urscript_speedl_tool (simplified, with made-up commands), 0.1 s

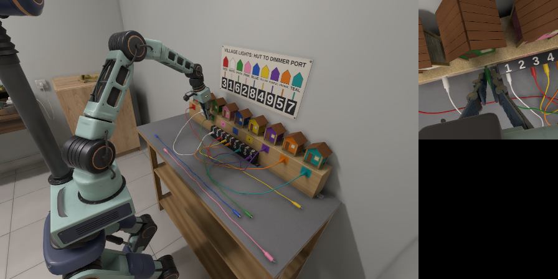R 6 480 1018, 28 94 20, 61 -1 -79, 11. Base. Camera 598, 1 53 85, 100 -2 0

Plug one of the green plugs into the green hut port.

speedl(in_tool([0.027, -0.001, 0.008, 0.00, 0.00, 0.00]), a=5)
rq_move(244)
set_base([0.000, 0.000, 0.00])
